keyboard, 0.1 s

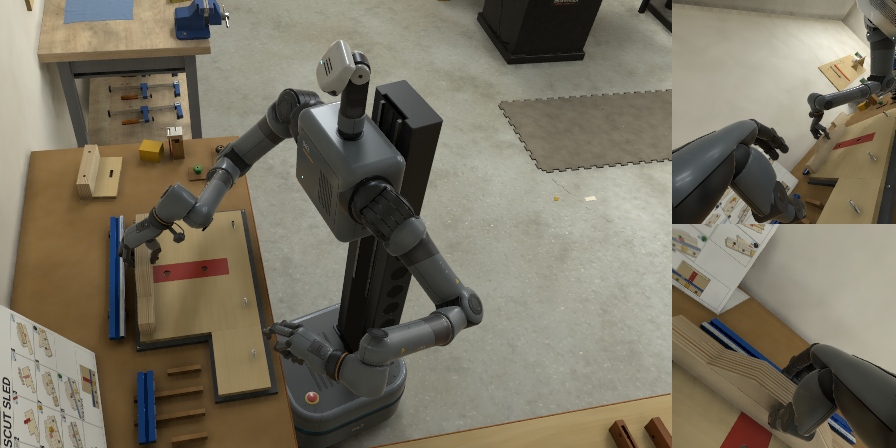R -401 1369 1133, -2 100 0, -97 -2 -23, 31, tips 17 21 123, 25 69 124, 6 69 124, -15 69 121. L -12 1249 813, -59 75 32, 66 67 -35, 66, tips 16 -5 123, 27 -88 125, 6 -88 125, -13 -40 67. Base. Camera 1454, 6 72 69, 100 -8 0

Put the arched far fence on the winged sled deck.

R> x14 thumb -2 -21 7 index 1 12 4 middle 0 6 2 ring -1 3 1
